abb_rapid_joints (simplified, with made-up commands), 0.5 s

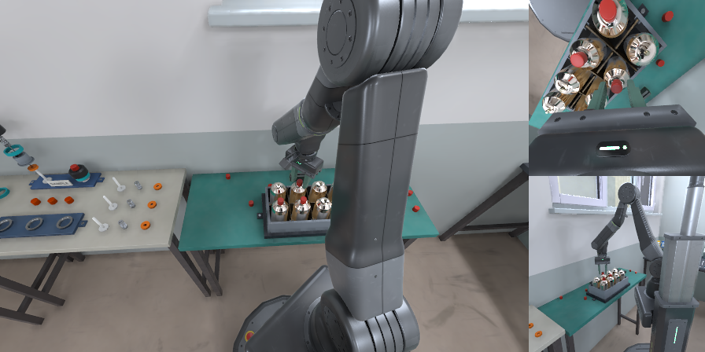R joints -65 35 101 0 45 58, 294 355 153, 0 0 -100, -13 99 0, 36. Torso joints 486. Base. Camera -118 61 745, 43 50 -75, 76 -65 0
MoveAbsJ [-65.3,34.6,100.9,0.1,44.8,57.9], v10, fine, tool0;
g_MoveTo 36.2;
Set_torso [486.3];
Set_base [0.0,0.0,0.0];

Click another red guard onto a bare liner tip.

MoveAbsJ [-69.0,34.5,90.1,0.1,55.6,59.3], v200, fine, tool0;
Set_base [0.0,-0.1,0.0];
